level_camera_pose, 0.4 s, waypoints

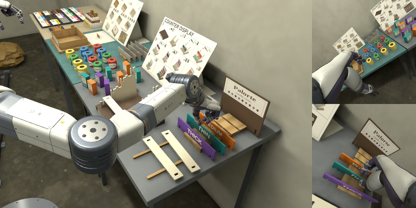R 170 574 679, 3 100 1, 86 -3 51, 16, tips 15 32 124, 23 62 126, 6 62 125, -10 40 66, -22 39 59. L -698 390 1188, 15 98 9, -84 18 -51, 76, tips 15 -1 125, 24 -92 125, 6 -92 125, -10 -40 66, -21 -39 59. Base. Camera 664, 0 59 81, 100 0 0
R542644420503600501586497551016t500500500i500500500m500500500r500500500l500500500 L325598547515598509416518449076t500500500i500500500m500500500r500500500l500500500 B500500500

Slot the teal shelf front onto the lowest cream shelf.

R545644420503600501586497551016t500499500m500501500 Lt500500499
